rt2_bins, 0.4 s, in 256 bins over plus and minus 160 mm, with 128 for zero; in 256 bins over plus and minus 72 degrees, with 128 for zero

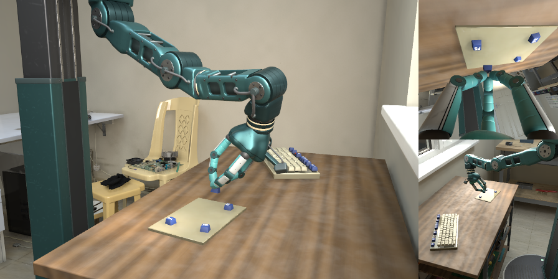R 420 -320 74, -63 -1 -78, -60 -64 49, 1, tips 0 -11 153, 10 6 154, -3 2 150. Base. Camera 477 -1101 319, -9 98 -19, 100 9 0

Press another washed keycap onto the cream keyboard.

0 179 160 127 124 130 182 255 128 128 128 128 128 128 128 128 128 128 128 128
